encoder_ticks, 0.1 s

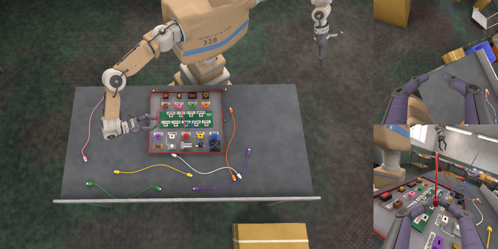R joints 88 82 -132 59 -42 99 80, 267 -477 139, 22 95 -22, 95 -16 26, 6, tips 0 -12 146, 0 10 146. L joints 135 58 -112 120 -74 -4 -78, 464 351 282, 59 -2 -81, 53 -75 41, 27, tips 0 22 146, 0 -22 146. Torso joints 480. Base. Camera 767 -594 1437, -29 17 -94, 52 86 0
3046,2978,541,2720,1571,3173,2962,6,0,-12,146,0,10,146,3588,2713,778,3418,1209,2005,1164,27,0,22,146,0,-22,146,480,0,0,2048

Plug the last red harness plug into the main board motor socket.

3047,2977,540,2720,1572,3173,2962,0,0,-1,141,0,-8,138,3588,2714,778,3420,1209,2005,1165,27,0,22,146,0,-21,146,480,11,25,1986
